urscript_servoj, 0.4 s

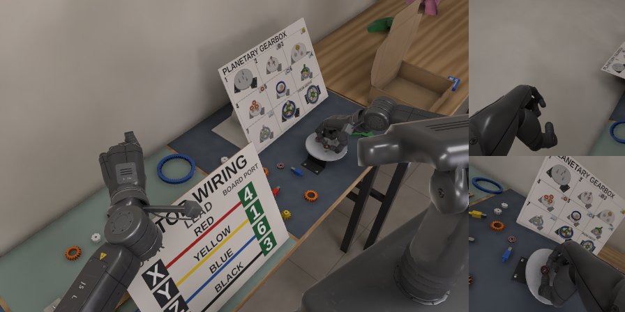R joints 50 70 -59 95 68 -43 23, 518 -383 67, 3 13 -99, 100 9 4, 8, tips 17 30 107, 19 62 109, 6 45 65, -10 42 57, -22 41 52. L joints 73 69 -63 131 20 -46 63, 518 203 346, 73 -15 -67, -62 27 -74, 19, tips 16 -23 106, 17 -71 108, 6 -43 74, -10 -40 66, -21 -39 60. Torso joints 296. Base. Camera -81 345 958, 58 -38 -72, -55 -84 0
servoj([0.8810, 1.2201, -1.0278, 1.6542, 1.1890, -0.7523, 0.4031]) # right
rq_move(235) # right
set_thumb([0.017, 0.030, 0.107]) # right
set_index([0.019, 0.062, 0.109]) # right
set_middle([0.006, 0.045, 0.065]) # right
set_ring([-0.010, 0.042, 0.057]) # right
set_little([-0.022, 0.041, 0.052]) # right
servoj([1.2745, 1.2072, -1.0941, 2.2805, 0.3442, -0.8069, 1.0968]) # left
rq_move(204) # left
set_thumb([0.016, -0.023, 0.106]) # left
set_index([0.017, -0.071, 0.108]) # left
set_middle([0.006, -0.043, 0.074]) # left
set_ring([-0.010, -0.040, 0.066]) # left
set_little([-0.021, -0.039, 0.060]) # left
set_torso([0.296])
set_base([0.000, 0.000, 0.0000])

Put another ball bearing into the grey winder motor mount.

servoj([0.8650, 1.2130, -1.0313, 1.6422, 1.1829, -0.7299, 0.4020]) # right
rq_move(255) # right
set_thumb([0.017, 0.033, 0.104]) # right
set_index([0.019, 0.056, 0.106]) # right
set_ring([-0.011, 0.043, 0.057]) # right
set_little([-0.021, 0.041, 0.052]) # right
set_thumb([0.017, -0.022, 0.107]) # left
set_middle([0.006, -0.043, 0.075]) # left
set_base([0.000, 0.000, 0.0002])
